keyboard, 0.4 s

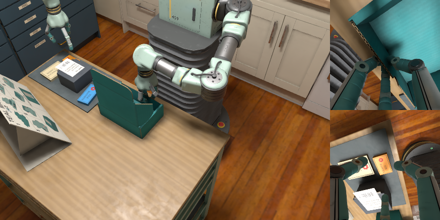R -495 906 1199, 0 100 0, 99 0 12, 86, tips 0 -46 148, 24 14 147, -68 39 146. L -84 976 876, 0 100 0, -58 0 -81, 0, tips 0 11 145, 4 -1 146, -5 -2 146. Base. Camera 1031, -1 77 64, 100 1 0

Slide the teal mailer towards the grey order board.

R> d6 f16 s5 x5 thumb 0 1 -1 L> z27 thumb 0 12 11 index 15 -9 22 middle -15 -8 21
